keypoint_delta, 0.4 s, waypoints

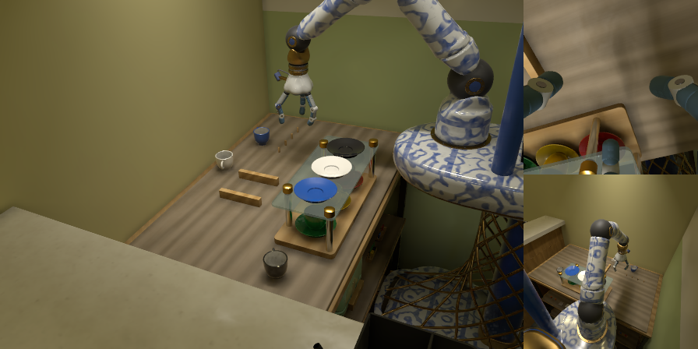R 73 648 1366, -2 100 0, 97 2 23, 83, tips 0 -55 147, 41 23 147, -41 23 147. Base. Camera 839, -4 53 85, 100 7 0

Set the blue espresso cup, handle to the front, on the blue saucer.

R439525578498498516493502494t500505500i499499500m501499500
